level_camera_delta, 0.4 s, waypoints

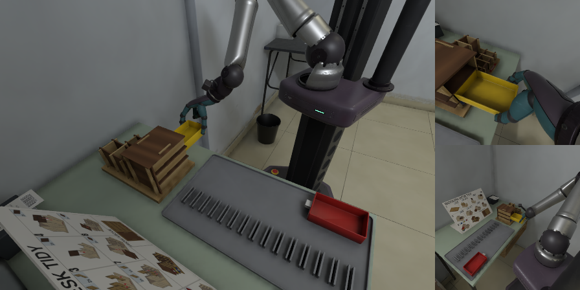R -115 473 648, -22 90 -37, -85 1 53, 76, tips 16 1 125, 24 92 125, 6 92 125, -10 43 56, -22 42 51. Base. Camera 558, -3 66 75, 100 5 0

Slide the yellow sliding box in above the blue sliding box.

R486500478500500500486t502527499i499485500m500487499r500499500l500500500 B500500500
